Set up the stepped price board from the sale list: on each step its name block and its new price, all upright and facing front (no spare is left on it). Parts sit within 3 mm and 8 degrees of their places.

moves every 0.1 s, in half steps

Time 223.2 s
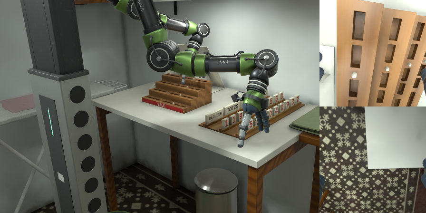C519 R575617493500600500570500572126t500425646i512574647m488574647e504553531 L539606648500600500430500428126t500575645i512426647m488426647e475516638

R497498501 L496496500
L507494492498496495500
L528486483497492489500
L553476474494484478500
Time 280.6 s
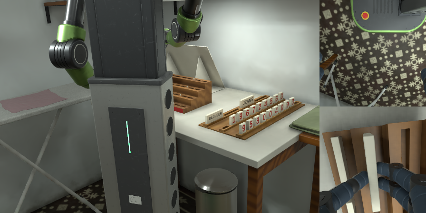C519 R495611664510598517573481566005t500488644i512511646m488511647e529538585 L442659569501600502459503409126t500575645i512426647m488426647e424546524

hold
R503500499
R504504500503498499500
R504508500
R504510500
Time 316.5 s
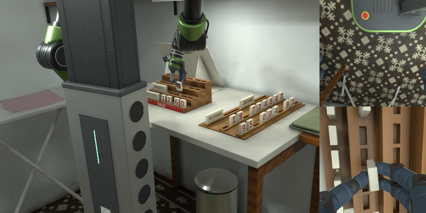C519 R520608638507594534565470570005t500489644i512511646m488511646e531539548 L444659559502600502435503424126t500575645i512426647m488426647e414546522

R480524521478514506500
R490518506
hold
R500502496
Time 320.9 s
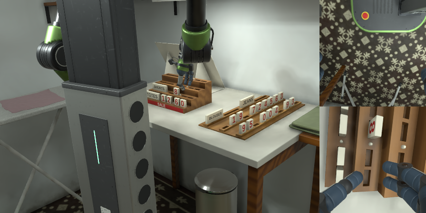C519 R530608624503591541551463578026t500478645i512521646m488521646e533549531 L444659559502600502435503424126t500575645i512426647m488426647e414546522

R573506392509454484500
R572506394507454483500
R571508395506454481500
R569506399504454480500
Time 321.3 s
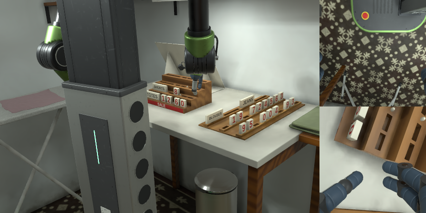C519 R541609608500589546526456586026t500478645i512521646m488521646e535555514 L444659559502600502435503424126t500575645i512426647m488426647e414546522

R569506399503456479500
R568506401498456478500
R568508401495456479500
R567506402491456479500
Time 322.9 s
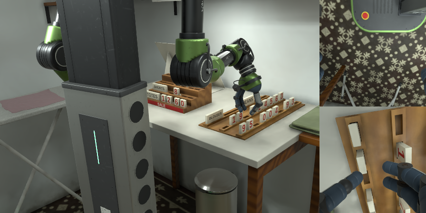C519 R584615547497599512436489576026t500478645i512521646m488521646e525556482 L444659559502600502435503424126t500575645i512426647m488426647e414546522

R519526478477490501500
R508520489487494499500
hold
hold
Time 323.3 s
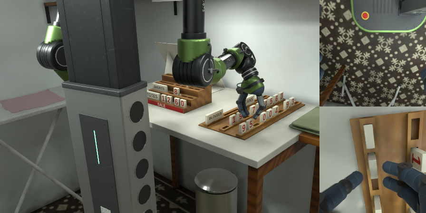C519 R586618544497600504433495574026t500478645i512521646m488521646e527557485 L444659559502600502435503424126t500575645i512426647m488426647e414546522

R500500500
hold
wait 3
R499500502
hold
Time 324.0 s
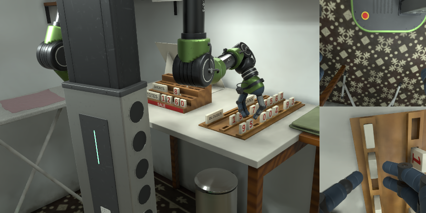C519 R586618545497600503433495574026t500478645i512521646m488521646e527557485 L444659559502600502435503424126t500575645i512426647m488426647e414546522

hold
hold
R498516499
R498530499t500504500i500497500m500497500
R496538498t500505500i500496500m500496500
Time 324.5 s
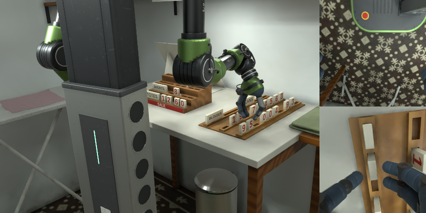C519 R586620545497600503433495574025t500479646i512521646m488520646e527557485 L444659559502600502435503424126t500575645i512426647m488426647e414546522

R498534499t500505500
R498522499t500505500i500496500m500496500
Rt500505500i500496500m500496500
Rt500505500i500496500m500496500
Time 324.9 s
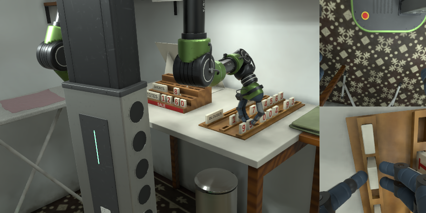C519 R586625545497600503433495574013t500485646i512516646m488515646e527557485 L444659559502600502435503424126t500575645i512426647m488426647e414546522

R500498500502500501500t500505500i500496500m500496500
R500482500504502500500t500503500i500496500m500496500
R498462504510504499500t500505498i500497499m500497499
R492444511519510499500t500517492i500488495m500488495
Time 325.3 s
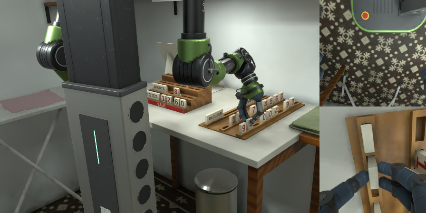C519 R586623545497600506434494575009t500488646i512514647m488513647e527557484 L444659559502600502435503424126t500575645i512426647m488426647e414546522

R481436526528518499500t500527484i500480490m500480490
R463440550530528500500t500529482i500477489m500477489
R447448576526536503500m500476488
R437464591524540506500
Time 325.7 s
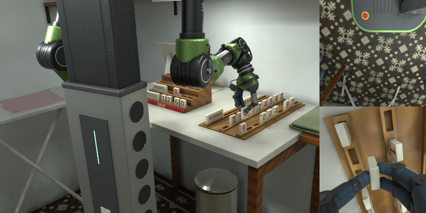C519 R581613552499598520444483581005t500491644i512513646m488513646e526556482 L444659559502600502435503424126t500575645i512426647m488426647e414546522

R435476594523542508500i500476488
R436486592523542508500
R437492591522542510500
R437494589524542511500
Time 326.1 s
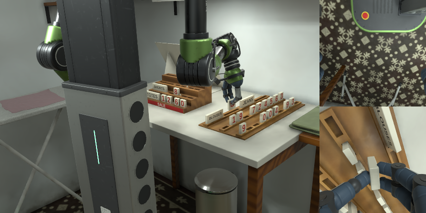C519 R571610567502595532464470589005t500491644i512513646m488513646e530557486 L444659559502600502435503424126t500575645i512426647m488426647e414546522

R438494587523542513500
R439494585523544513500
R439494585520544513500
R439494585516544516500
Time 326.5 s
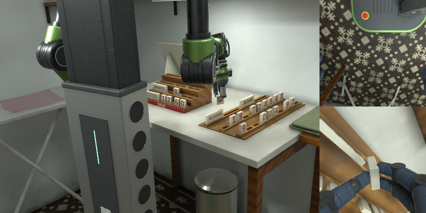C519 R561609581505590543488458590005t500491644i512513646m488513646e532557491 L444659559502600502435503424126t500575645i512426647m488426647e414546522

R438494587514544517500
R438492587511544517500
R437492589506546517500
R437492589504546518500
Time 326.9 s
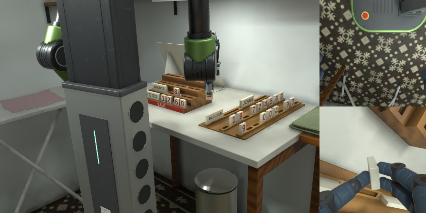C519 R551608595509588547514452587005t500491644i512513646m488513646e534557500 L444659559502600502435503424126t500575645i512426647m488426647e414546522

R437492591499546518500t500526484
R437492591498546517500
R436490592496546516500
R434492596494546515500
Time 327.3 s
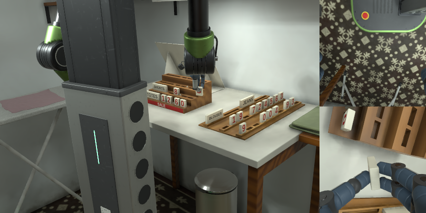C519 R541607610513589543540456580005t500490644i512513646m488513646e534555514 L444659559502600502435503424126t500575645i512426647m488426647e414546522

R434492596492546514500
R436496592486542513500
R442502585480538512500
R453510570474532511500
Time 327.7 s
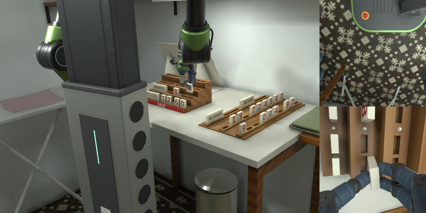C519 R531607625516593533561464571005t500490644i512513646m488513646e533548533 L444659559502600502435503424126t500575645i512426647m488426647e414546522

R464516553469524510500
R477520533472516510500
R489522517478510506500
R495516504486506504500
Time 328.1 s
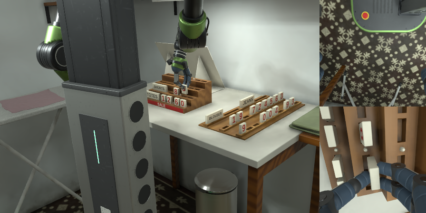C519 R526610632515598516570478568005t500490644i512513646m488513646e532538549 L444660559502600502435502424126t500575645i512426647m488426647e414546522

hold
hold
hold
hold
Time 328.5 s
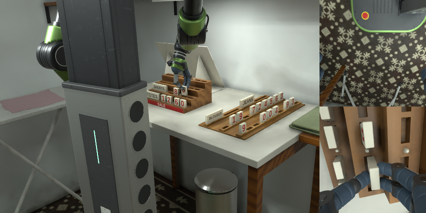C519 R526612632514598513571481567005t500490644i512513646m488513646e532536552 L444659559502600502435503424126t500575645i512426647m488426647e414546522

hold
hold
Rt500526485m500475487
R501498494
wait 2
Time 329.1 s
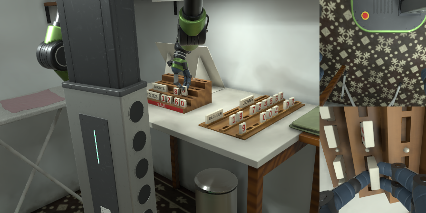C519 R526612632514598513571481568005t500490644i512513646m488513646e532537552 L444659559502600502435503424126t500575645i512426647m488426647e414546522

hold
R499498497
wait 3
R497502494501500498500
R497506494
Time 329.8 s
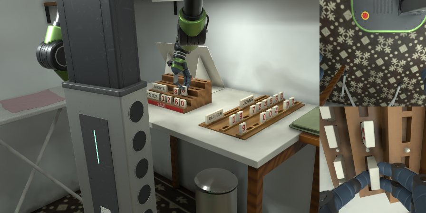C519 R526612632514598513571480567005t500490644i512513646m488513646e532537551 L444659559502600502435503424126t500575645i512426647m488426647e414546522

R497510494
R500512496
R500514496
R502514496
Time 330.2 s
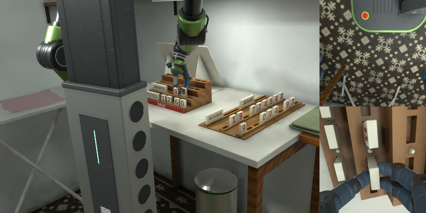C519 R526614631515598513571480567005t500490644i512513646m488513646e531537551 L444659559502600502435502424126t500575645i512426647m488426647e414546522

R500514496t500525486
R499510497
hold
hold
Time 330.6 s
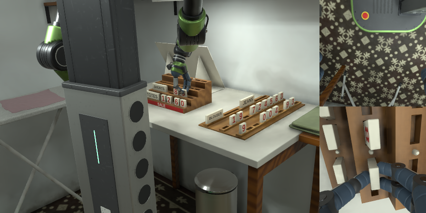C519 R525616631515598513571480567005t500490644i512513646m488513646e531537552 L444659559502600502435503424126t500575645i512426647m488426647e414546522

hold
Rt500523488i500478489m500477489
Rt500511496i500489496m500489496
Rt500499500i500501500m500501500
Rt500499500i500502500m500502500
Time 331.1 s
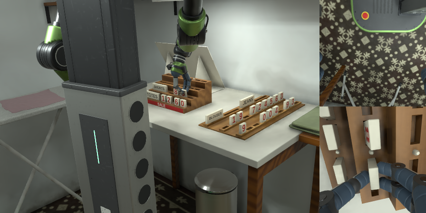C519 R525616631515598513571480567007t500489645i512513646m488513646e531537552 L444659559502600502435503424126t500575645i512426647m488426647e414546522

Rt500498499i500503500m500502500
hold
hold
R501488498503498499500t500492500i500505500m500506500
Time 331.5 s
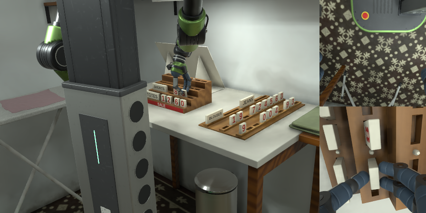C519 R525616631515598513571480567012t500487644i512516646m488515646e531537552 L444659559502600502435502424126t500575645i512426647m488426647e414546522

R502474496505498498500t500492501
R508466489514494496500t500493501m500505500
R519464478522488494500
R536470463526480494500t500498500
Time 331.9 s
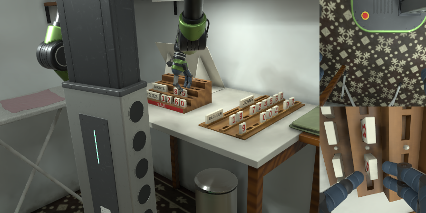C519 R527611630516596522568473569025t500479645i512521646m488521646e532541546 L444660559502600502435502424126t500575645i512426647m488426647e414546522

R554478447526472494500
R571488434523464492500t500499500
R579496427516456491500
R584500423512454491500
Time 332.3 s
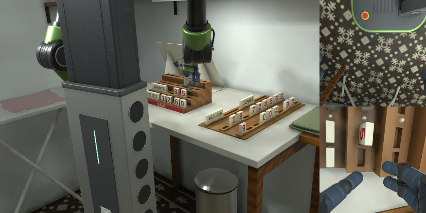C519 R538609621513592536552462577026t500478645i512521646m488521647e534550530 L444659559502600502435503424126t500575645i512426647m488426647e414546522

R584504423509452491500
R581504423508452490500
R580504425506452489500
R577504426502452488500
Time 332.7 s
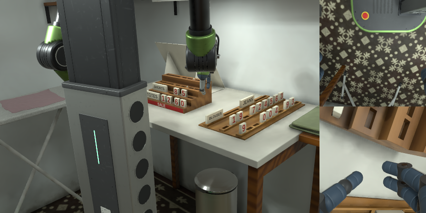C519 R551610609507590543528457586026t500478645i512521646m488521647e537554517 L444659559502600502435503424126t500575645i512426647m488426647e414546522

R577504426501452487500
R576504428498452487500
R576506428495452488500
R578506429491454488500
